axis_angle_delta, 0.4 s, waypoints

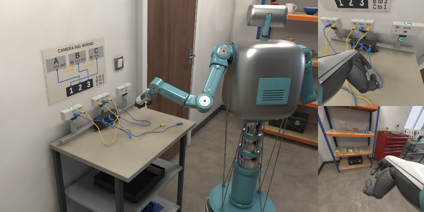R 430 -369 213, 55 15 -82, 26 -97 0, 10, tips 18 30 107, 17 65 108, 7 44 74. L 114 664 132, 53 -24 -81, -4 -96 26, 11, tips 18 -28 106, 18 -65 108, 7 -43 74. Base. Camera -1566 788 860, 91 -11 -39, -12 -99 2

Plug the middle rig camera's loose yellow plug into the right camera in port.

right gripper: 1.0; thumb: 0.0 0.0 0.0; index: 0.0 0.0 0.0; middle: 0.0 0.0 0.0
left position: -0.7 -2.3 -4.4; rotation: 0.25 -0.22 -0.94 26.2; gripper: 1.1; thumb: 0.0 0.0 0.0; index: 0.0 0.0 0.0; middle: 0.0 0.0 -0.1
base: 0.0 0.0 0.0
